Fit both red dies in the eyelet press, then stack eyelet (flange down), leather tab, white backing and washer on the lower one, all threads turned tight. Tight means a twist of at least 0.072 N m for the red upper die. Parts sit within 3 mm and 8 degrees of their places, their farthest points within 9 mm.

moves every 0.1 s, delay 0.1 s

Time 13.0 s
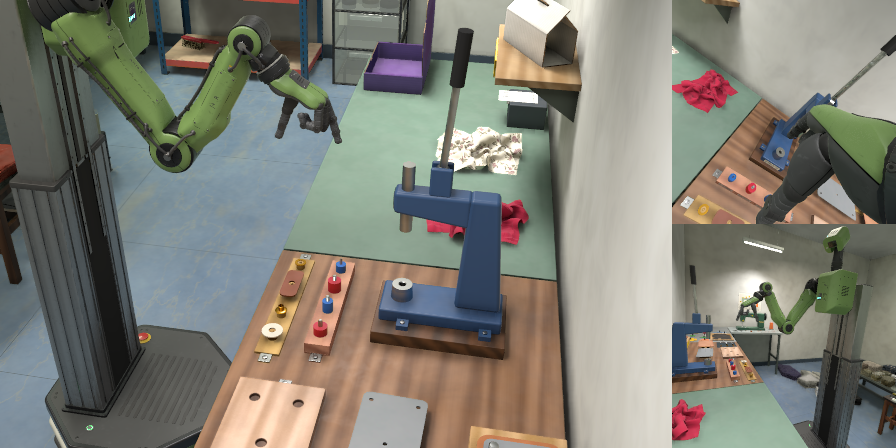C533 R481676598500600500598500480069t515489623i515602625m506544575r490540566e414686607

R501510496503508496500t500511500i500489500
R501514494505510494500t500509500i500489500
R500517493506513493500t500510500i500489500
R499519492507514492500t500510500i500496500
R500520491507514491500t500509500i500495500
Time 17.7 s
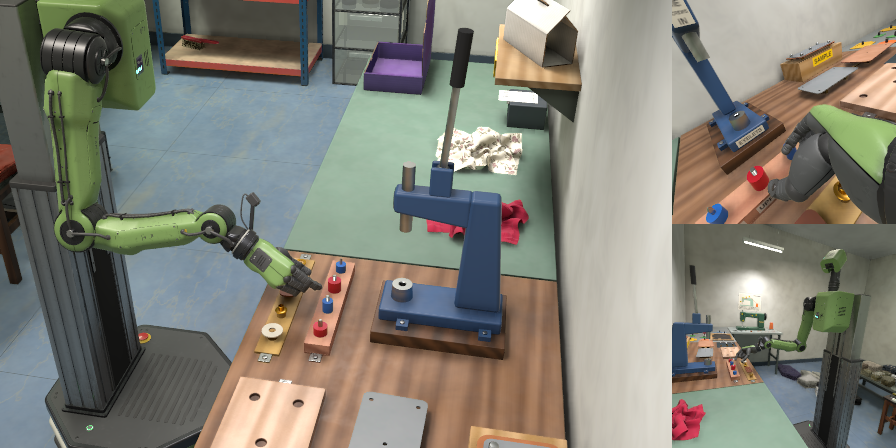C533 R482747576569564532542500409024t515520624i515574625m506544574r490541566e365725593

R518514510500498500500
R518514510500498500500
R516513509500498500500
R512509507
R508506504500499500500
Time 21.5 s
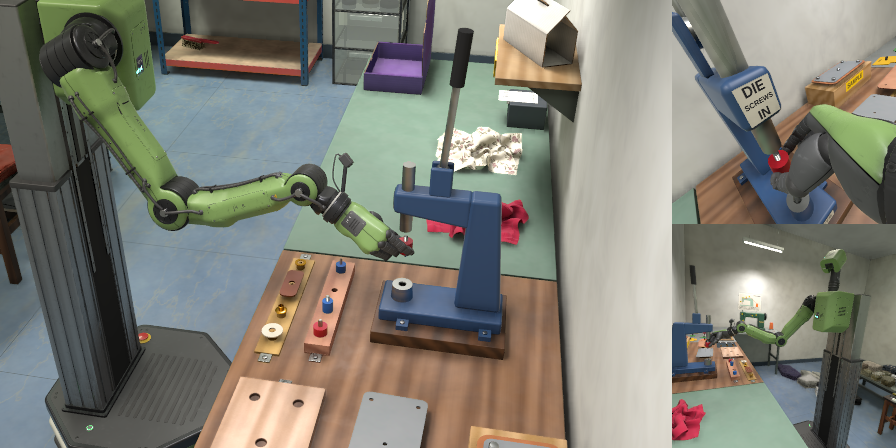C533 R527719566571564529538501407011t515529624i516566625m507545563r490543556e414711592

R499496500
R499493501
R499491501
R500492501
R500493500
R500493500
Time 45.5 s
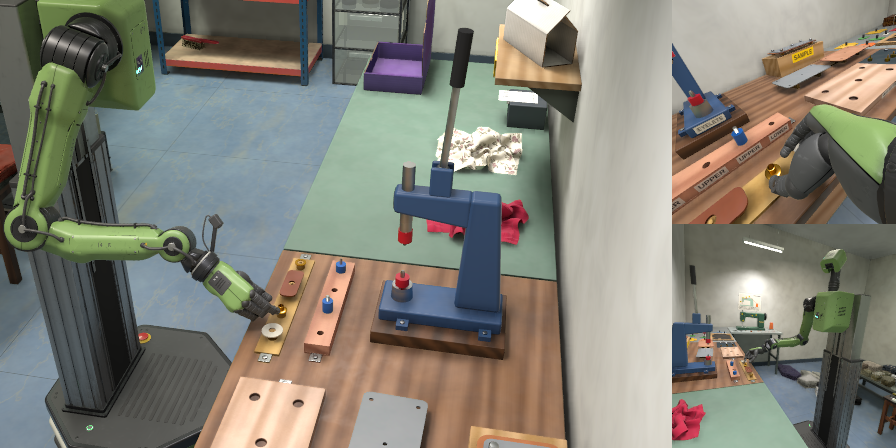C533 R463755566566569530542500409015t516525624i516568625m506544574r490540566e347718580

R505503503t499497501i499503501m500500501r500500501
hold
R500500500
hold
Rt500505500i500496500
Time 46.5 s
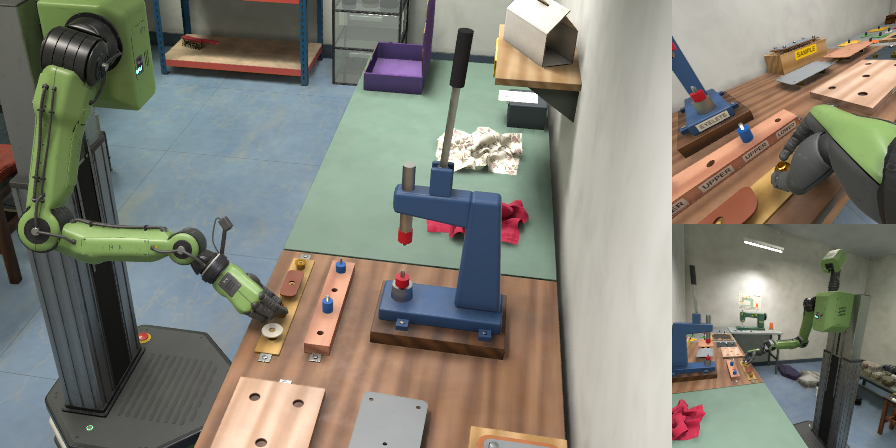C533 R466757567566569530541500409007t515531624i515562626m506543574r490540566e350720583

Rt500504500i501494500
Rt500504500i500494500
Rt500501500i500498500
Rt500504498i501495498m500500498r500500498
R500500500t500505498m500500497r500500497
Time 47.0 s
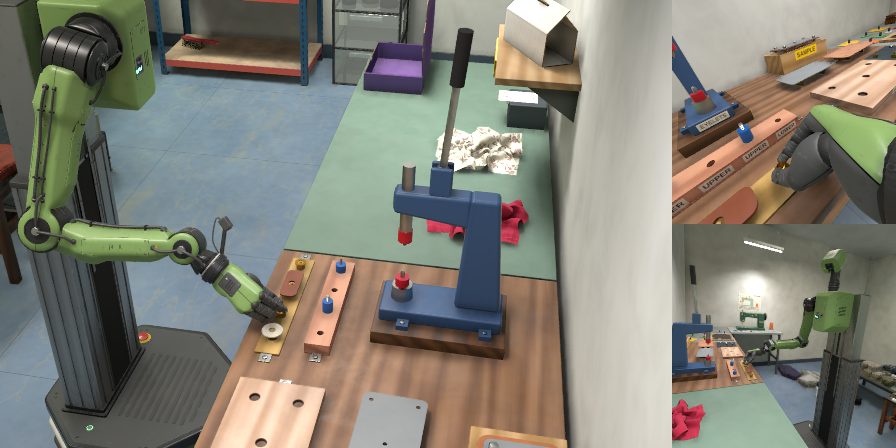C533 R466757567566569530541500409002t515533625i516557626m506543574r490540566e350720583

R500495500t500507498i501493498m500500497
R500488500m500500497r500500497
R502481500500501500500
R506475500500502500500
R514469499500504500500m500500498r500501499
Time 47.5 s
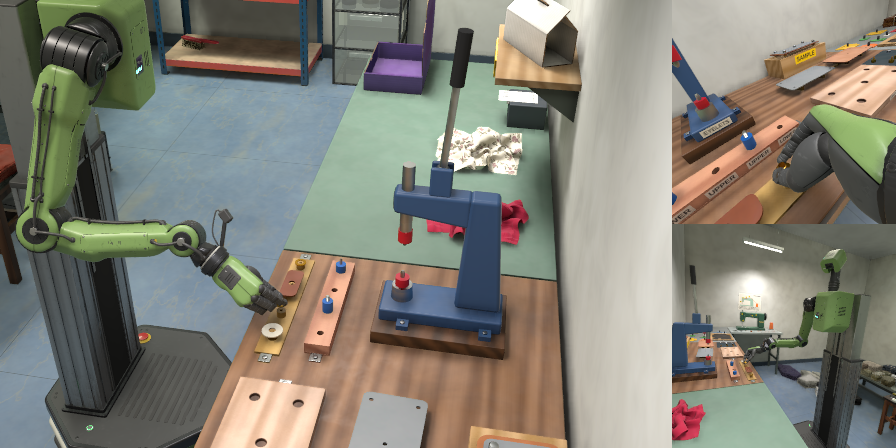C533 R466751567566569529540500408001t514534624i516556626m506543570r490540562e350719582

R521466498500505500500
R531469497500504500500
R540475496500503500500
R547481494500502500500
R549485493500501500500
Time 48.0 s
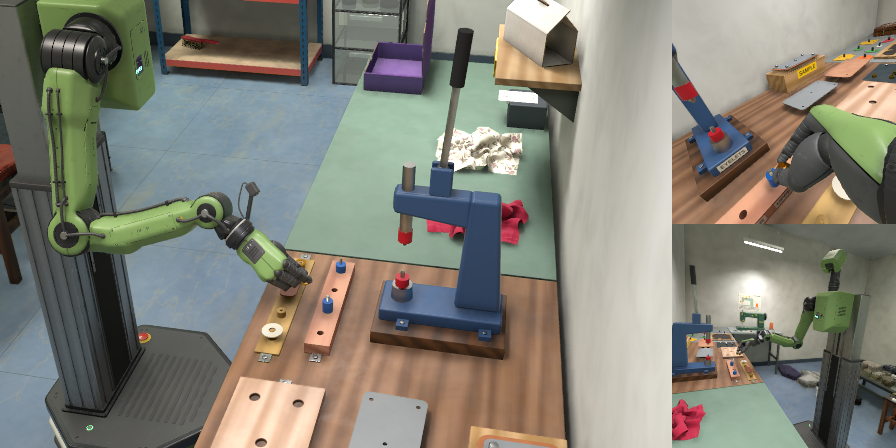C533 R481736565568569524534500406001t514534624i516556626m506544568r490541561e365722582

R549487493
R548488494t502506499r500500499
R546490496500499500500
R544492498500498500500
R538495499499497500500
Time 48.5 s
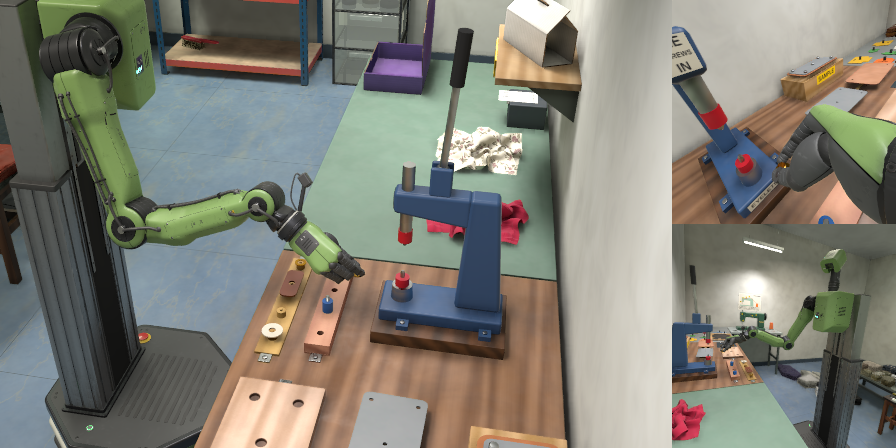C533 R507730563568569525534500406001t515534625i516556626m506544568r490541560e393720587

R532497500499497500500
R522499501
R514499501500499500500
R507500501
hold
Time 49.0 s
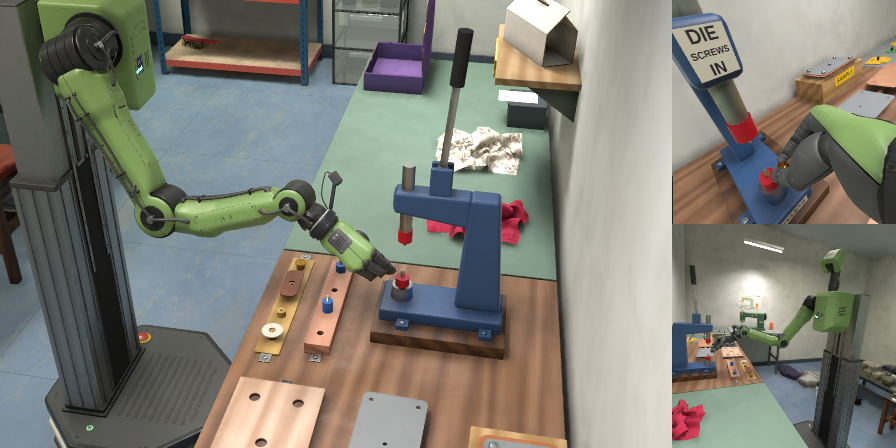C533 R520729564566570527538500408001t515534625i516556626m506543568r490541560e407715590

hold
hold
R505500502500499500500
R511501504
R515502505500498500500
R515502505500498500500
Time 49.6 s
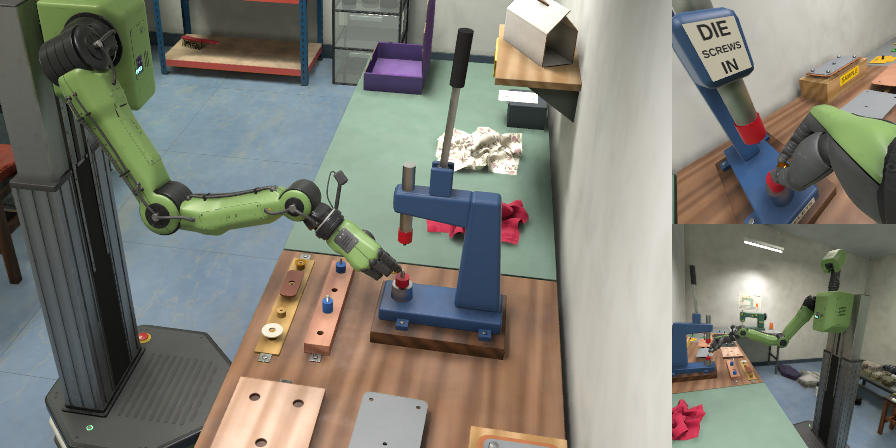C533 R523730565566570528539500408001t515534625i516556626m506544568r490541560e410713591

R510504504
R504506502
R501508501
R500508500
R500508500
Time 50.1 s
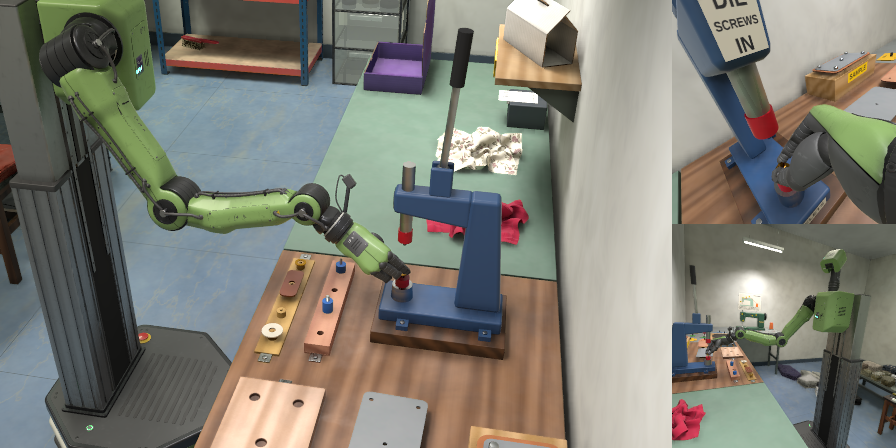C533 R527732566566569530541500409001t515534625i516556626m506544568r490541560e414712592

R499507500500500500500
R500504500
hold
hold
hold
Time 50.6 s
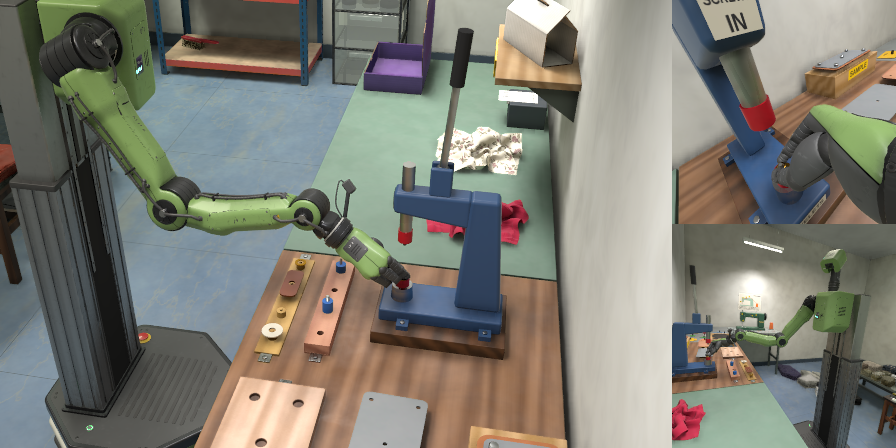C533 R527735566566569530541500409001t516534625i516556626m506543568r490541560e413712593

Rt500505499i500497499
Rt500494501i499511502m500500501r500500501
Rt500480503i499524503m500500502r500500502
Rt499463501i498540500m500500505r500499504
Rt500460497i499532498m500500505r500499505
Ri501519497m500500502
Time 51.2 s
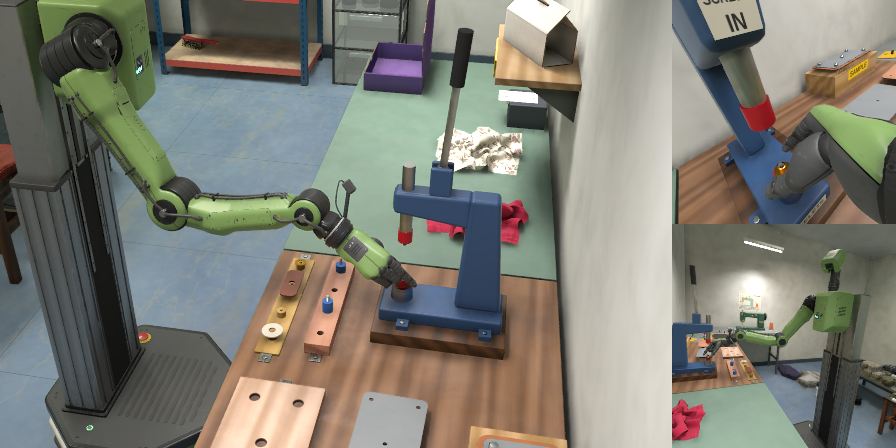C533 R527735566566569530541500409043t515508627i514588628m506543572r490540563e413712593

Ri501513496m500500501
Rm500500501
hold
R496499499499500500500t500508501i500493500
R490499496499501501500t500511501i500489500
R482498492499502502500t500513501
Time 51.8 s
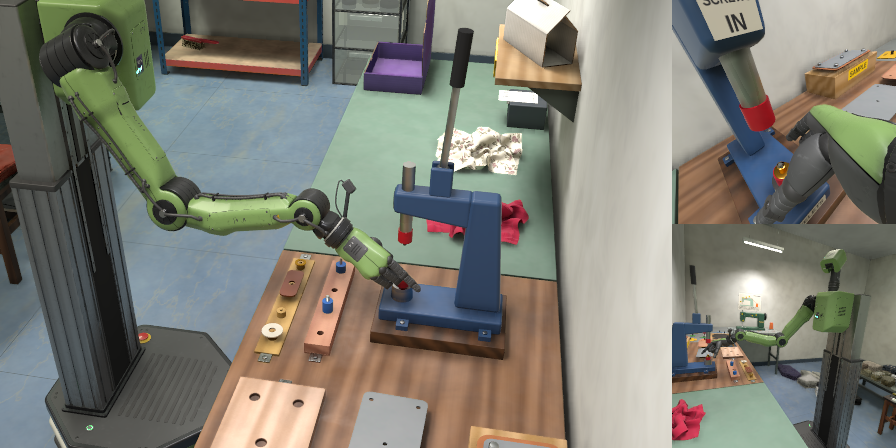C533 R526735566566569530541500409067t515490624i515600625m506543574r490540566e413712592

R473496490499503503500t500511496i500490490
R465497491497502506500t500511490i501488483
R460499494496501510500t500513483i501490484
R461501501495498513500t500510486i500498493
R465503508494495515500t500505492i500498497
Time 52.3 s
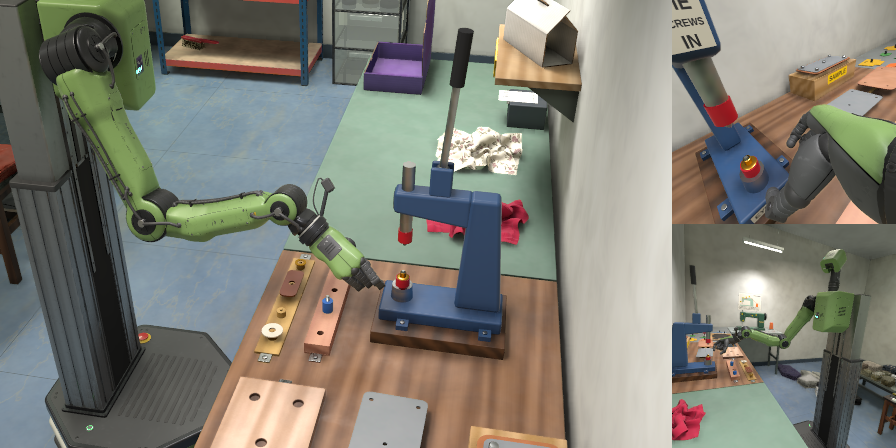C533 R511734561560576524538500408035t516511615i516578610m506543574r490540566e402717588

R471504513493492515500t499500500i500499499m500500499
R476505515493490514500t500500501i501497498m500500497r500500498
R479505516493488513500t500501499i500499499m499500500r500501500
R480505515493487513500t501503498i500498500m500500499r500500498
R481505514493487512500t500499500i500499500m500500502r500500501
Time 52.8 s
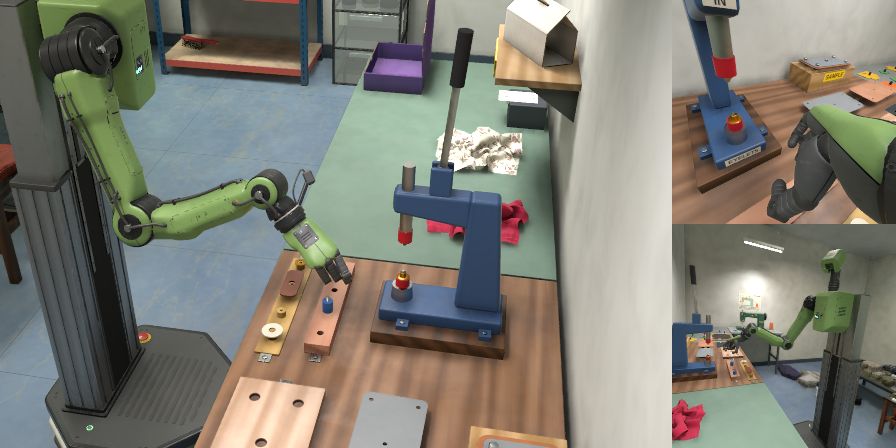C533 R495736567536591520551499414029t516516608i516576607m506543573r490540565e396719589

R482505513493487510500t500502499i500498500m500500499r500500499
R483504513492486509500t500500499i500501500m500500501r500500501
R483504513492485509500r500500501
R484504512492485508500
R485505512492485507500
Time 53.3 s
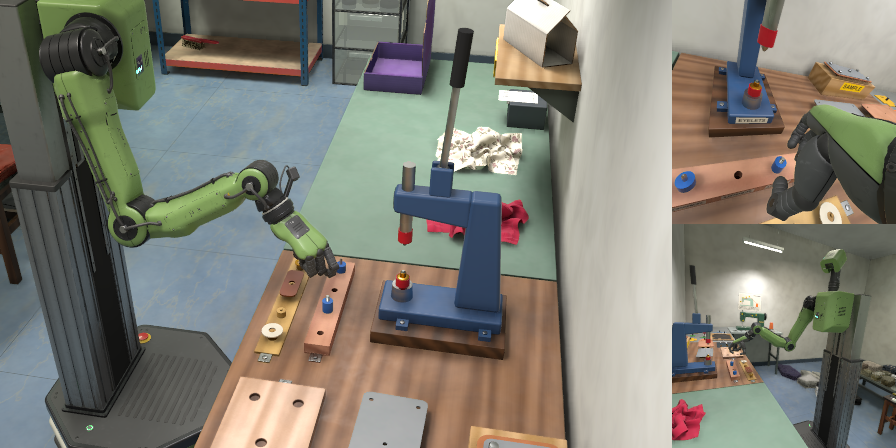C533 R484739573514598513571499429027t516518606i516576607m506543574r490540565e392722592

R485506512492485506500
R485508511493485506500
R485512511493486505500
R485515511493486504500
R486520511495488503500
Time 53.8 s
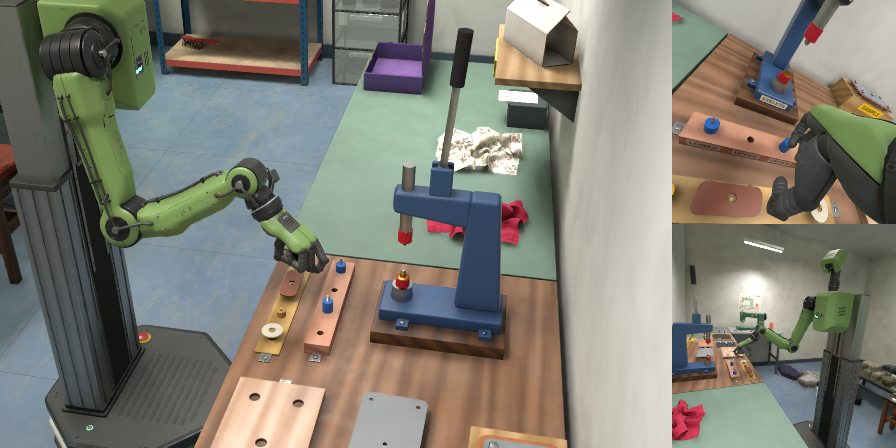C533 R476743578501600501587500451027t516517606i516576607m506543574r490540566e386724596

R488524509497491501500
R490524507498494501500
R493519505
R497512503500499500500
hold
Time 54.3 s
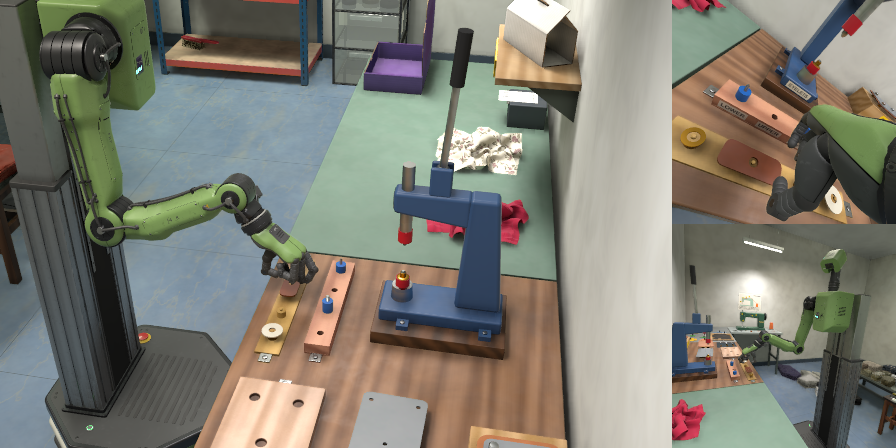C533 R469754582498600495594500465027t516517606i516576607m506543574r490540566e377727600

R500501501
hold
hold
R500504500500500500500
R500508500
R500512500
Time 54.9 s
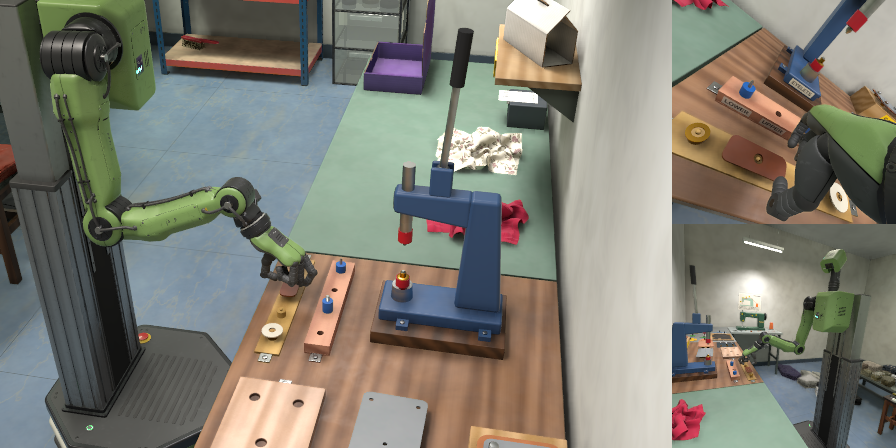C533 R469756582498600495594500465027t516517606i516576607m506543574r490540566e376727600

R500512500500499500500
R500510500
R500506500
R500503500
hold
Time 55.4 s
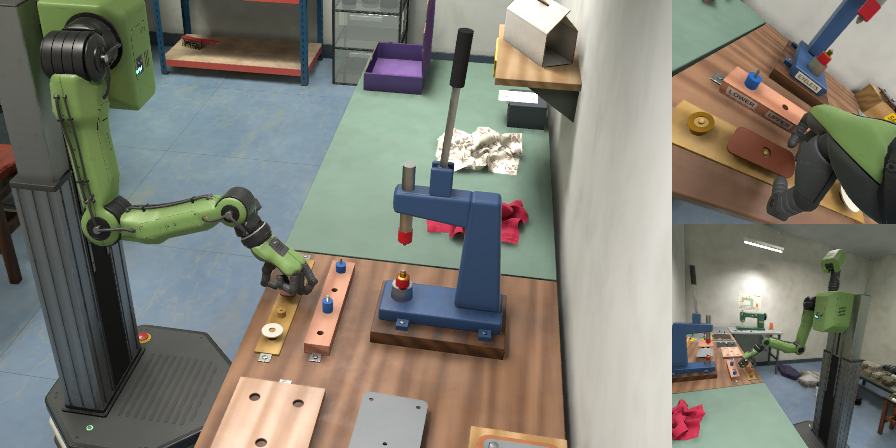C533 R469761582498600495594500466027t516517606i516576607m506543574r490540566e375727601

hold
hold
Rt501505500i501495500
hold
hold
Rt500502500i500495500
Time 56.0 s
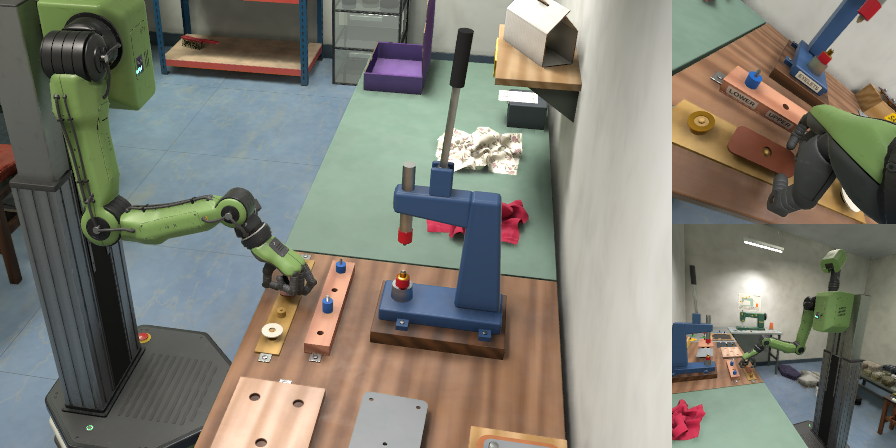C533 R469761582498600495594500466021t517521606i517572607m506543574r490540566e375727601

hold
Rt500499500i500496500
Ri500499500
Rt500503499i500498499m500500499r500500499
Ri500498499m500500497r500500497
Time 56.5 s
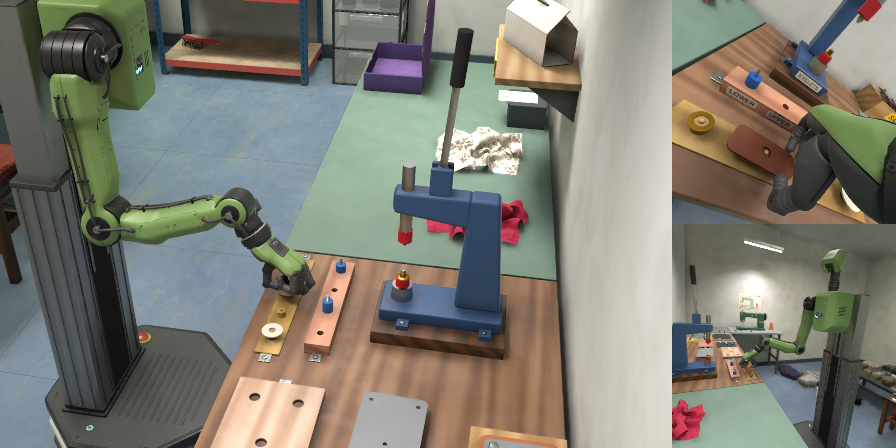C533 R469761582498600495594500466019t517521606i517568607m506543574r490540566e375727601

Rt500505499i501496499
Rm500500497r500500497
Rt500503499m500500497r500500497
Rm500500497
Rm500500497r500500497
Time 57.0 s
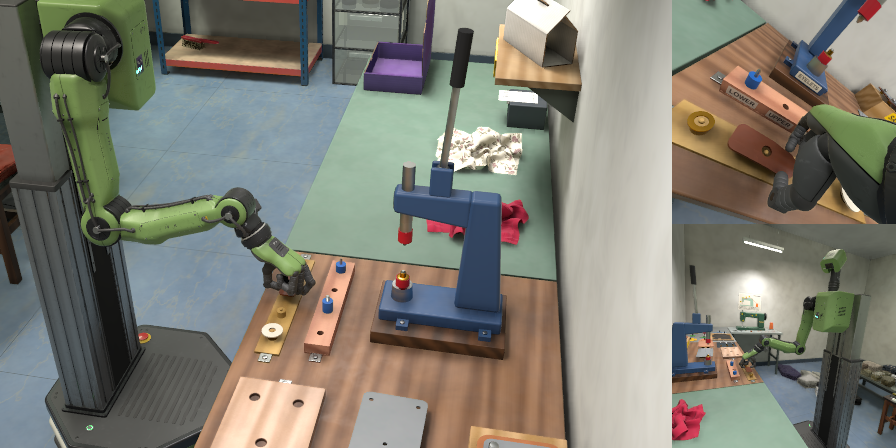C533 R469761582498600495594500466018t517523607i517568608m506544569r490540561e375727601

hold
Ri500495498m500500497r500501498
R500497500
R501492500
R503484500500501500500m500501499r500501499
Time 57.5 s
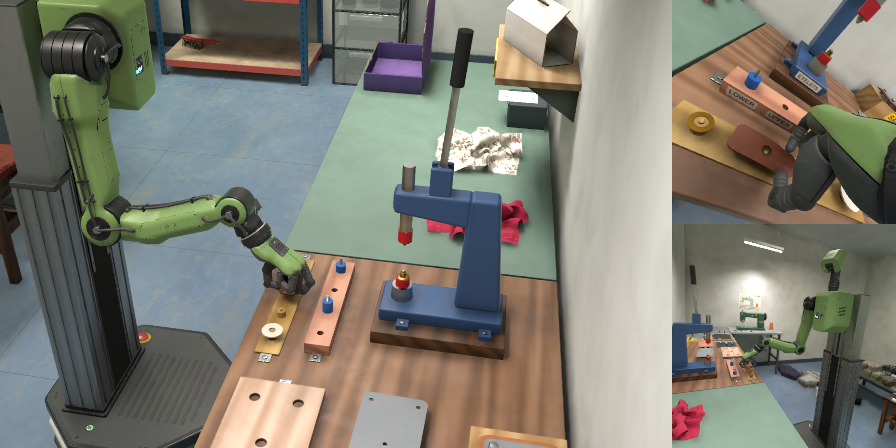C533 R469761582498600495594500466017t517524607i517568608m506544565r490541559e375727601

R504476499500502500500
R509468497500503500500
R516462495501504499500
R525463493503507499500
R535470490506510498500
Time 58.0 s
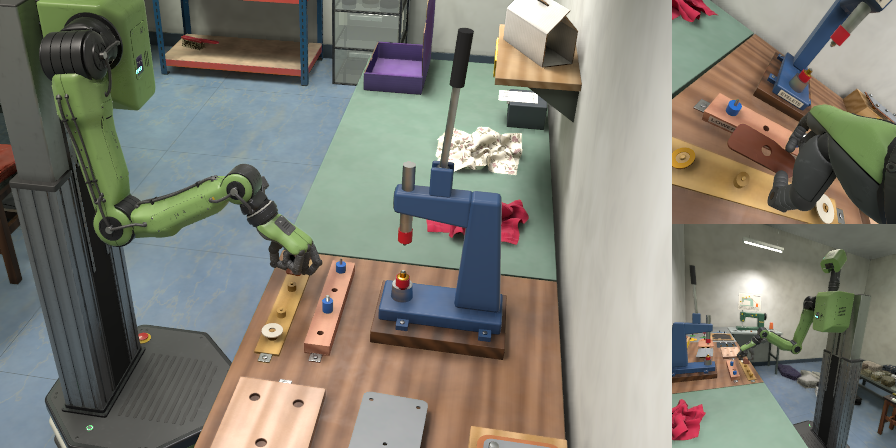C533 R474745581499600496592499461017t517524607i517568608m506544565r490542558e383726599

R544478488507512497500
R548484487508512496500
R549487485507511495500
R546490484505508496500
R542493484503506497500
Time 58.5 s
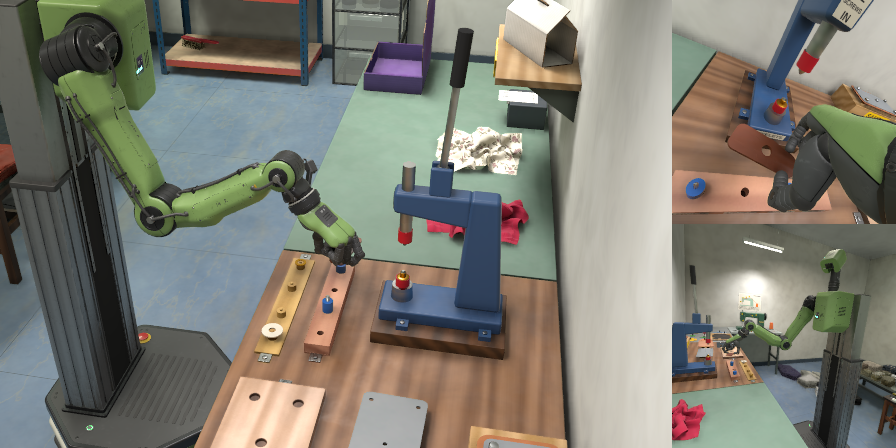C533 R498735575506599509583500444017t517524607i517568608m506544565r490542558e406717595

R536497485502504498500
R528499487
R519500490
R510500494
R504500497
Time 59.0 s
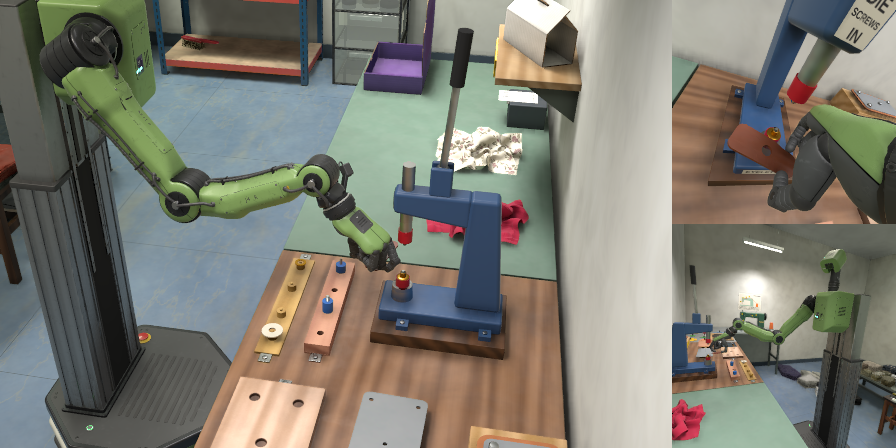C533 R514734568508599511580501440017t517524607i517568608m506544565r490542558e420707593

hold
R500499500500500499500
hold
hold
R505502496
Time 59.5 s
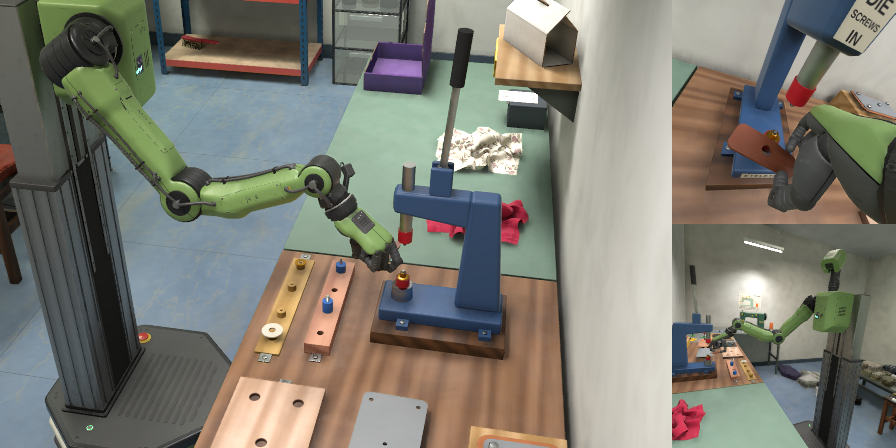C533 R514734568509599511580500440017t517524607i517568608m506544565r490542558e421706592

R511504491499500500500
R517505486499500501500
R518506485499500501500
R515504487
R510503491499500500500
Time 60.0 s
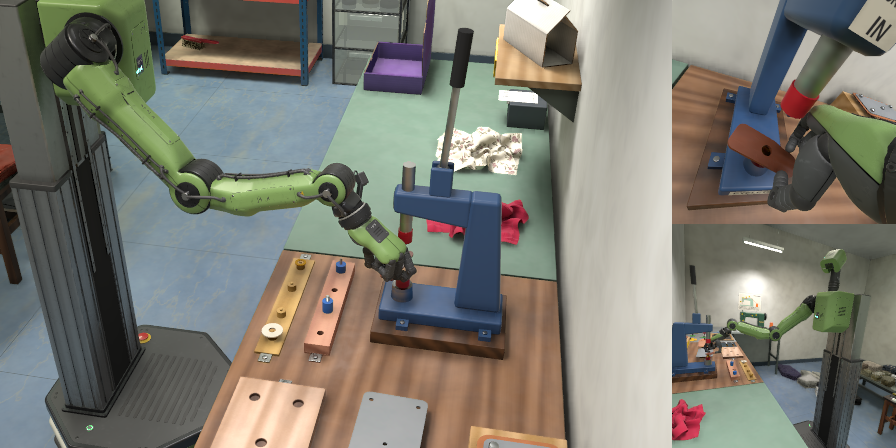C533 R521736563507599510580500440017t517524607i517568608m506544565r490542558e426700591

R506502494
R503503497
R502504498
R502504498
R501506499
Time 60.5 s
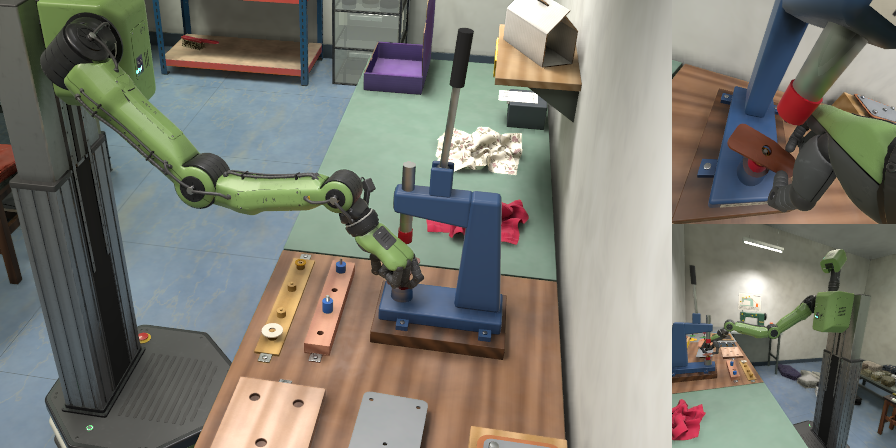C533 R524738560508599510580500440017t517524607i517568608m506544565r490542558e429697589

R500508500
R499506501
hold
hold
R500497500
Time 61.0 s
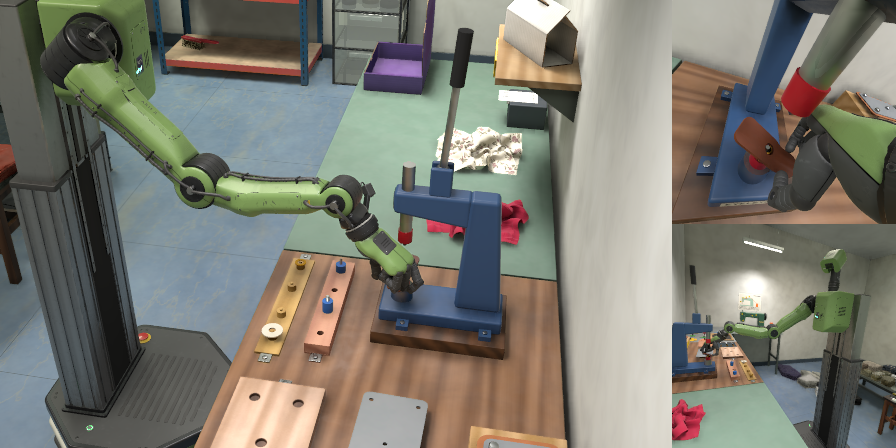C533 R524740560508599510580500440017t517524607i517568608m506544565r490542558e429697590

R500494500
R501495500
R501498501
R501502501500499500500
R501504501
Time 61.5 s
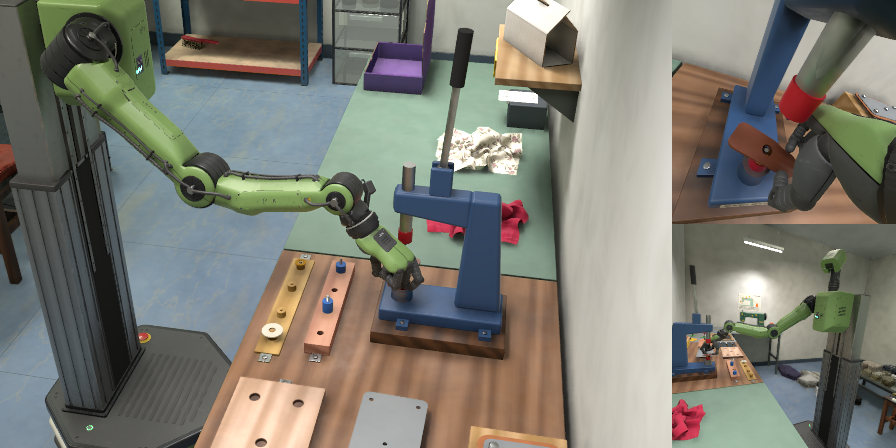C533 R524739560508599510580500440017t517524607i517568608m506544565r490542558e429696589

R500504500
R500503500
hold
hold
hold
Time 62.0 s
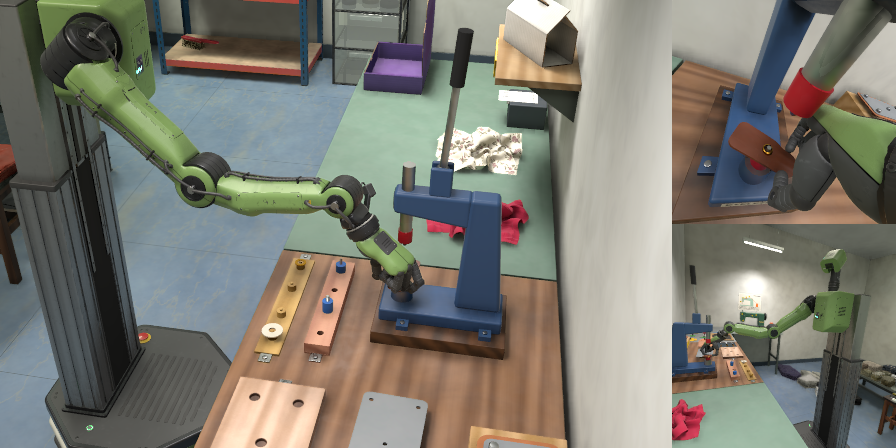C533 R524741560507599510581500441017t517524607i517568607m506544565r490542558e430696590

hold
R498500501501501500500t499501499i500498499
R497500502501502499500t501500500i500499500
R498499502501502499500t500498500i500501500
R499499500501502499500t500497500i500503500
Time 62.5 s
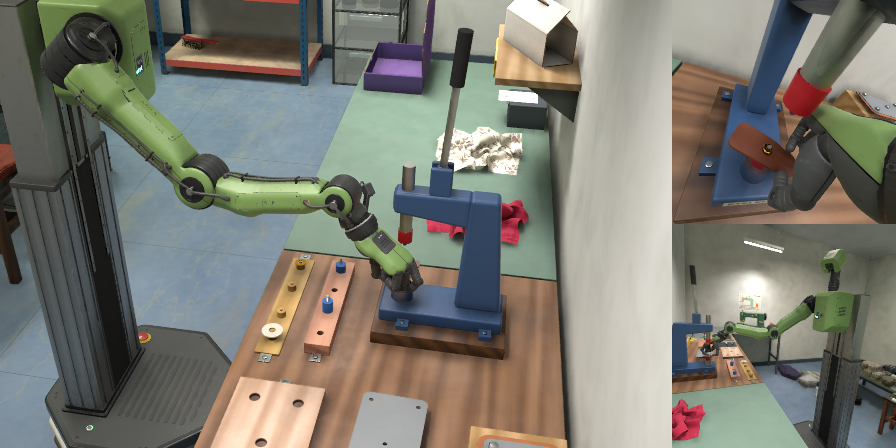C533 R524740561509599511579500439018t518524607i517569608m506544565r490542558e429697590

R501499497501502499500t499496500i500504500
R503500493501503499500t498493501i499508500m500499502r500499502
R504499491501503499500i499507500m500499505r500499505
R504498491501503499500t499496500m500499507r500499506
R504498492501503499500m500500506r500499505
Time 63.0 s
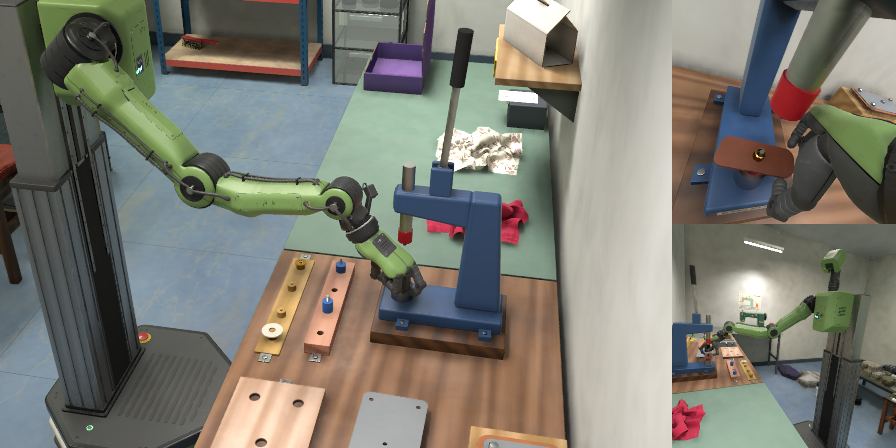C533 R525740558511599512577500436029t516516608i516577608m506543568r490541561e429696589

R503499493501503499500m500500504r500499503
R502499495m500500503r500499502
R501499498
Rr500500501
hold
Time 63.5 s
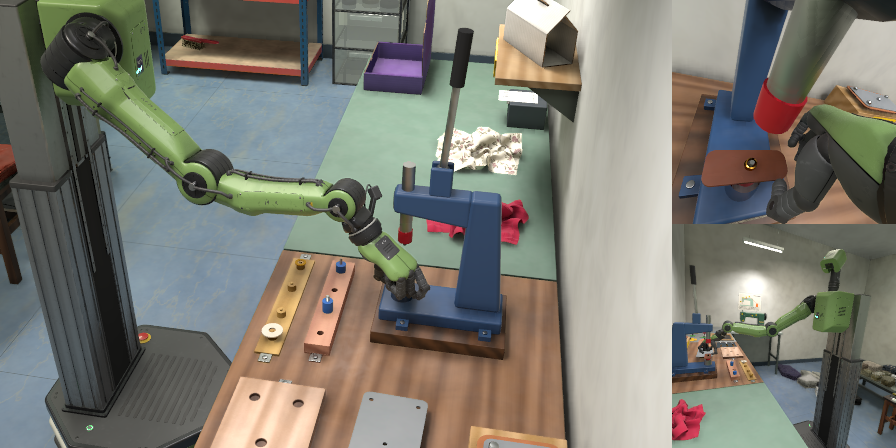C533 R526740556512598513574499433030t516515607i516578608m506543574r490540565e431693588

Ri500501500
R499498500500501500500
R497495500501502500500
R497490500502504499500
R497486501502505497500
R492486501503506497500
